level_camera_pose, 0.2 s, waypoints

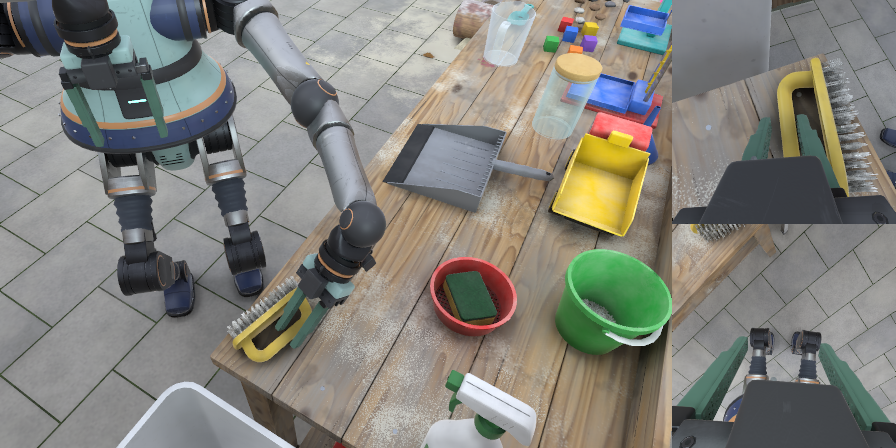R -301 432 559, 0 100 0, -97 0 -25, 80. L -69 693 373, -49 81 -33, -66 -10 74, 28. Camera 731, 1 75 66, 100 -1 0
R425608390500600500403500475080 L483673343451581467434490574028

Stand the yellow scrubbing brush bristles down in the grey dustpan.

L482677344448579468432484572028
